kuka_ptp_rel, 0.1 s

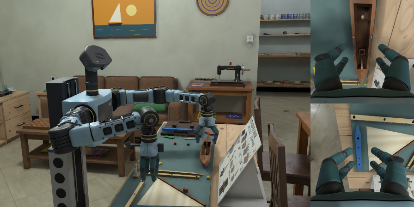R joints 105 79 -93 104 96 -101 -66, 434 -395 158, 0 2 -100, -3 100 2, 39, tips 19 -28 131, 19 27 131, -19 28 131, -19 -27 131. L joints 92 22 -90 54 -89 92 32, 610 174 101, 0 0 -100, 100 1 0, 71, tips 19 44 131, 19 -44 131, -19 -44 131, -19 44 131. Torso joints 610. Base. Camera 694 -1475 687, -21 95 -23, 98 21 -2

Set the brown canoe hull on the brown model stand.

R: PTP_REL {A1 -0.10, A2 0.11, A3 0.11, A4 -0.31, A5 -0.11, A6 -0.05, A7 -0.42}
R: GRIP(39.1)
L: GRIP(71.9)
